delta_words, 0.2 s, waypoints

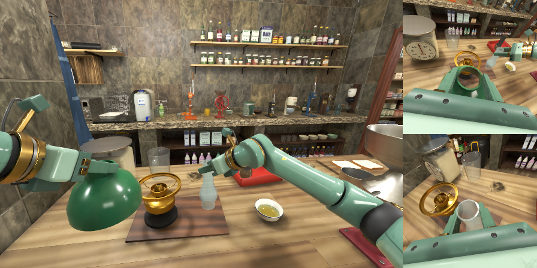R 18 285 515, -61 55 57, 68 0 73, 39. L -218 169 316, 27 52 81, 95 0 -32, 56. Base. Head -23 17. Camera 489, 0 30 96, 100 0 0

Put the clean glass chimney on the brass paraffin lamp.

R left 6 up 47 tipnear 1 tipright 1 close 9 L up 1 tipaway 0 close 10 B500500500
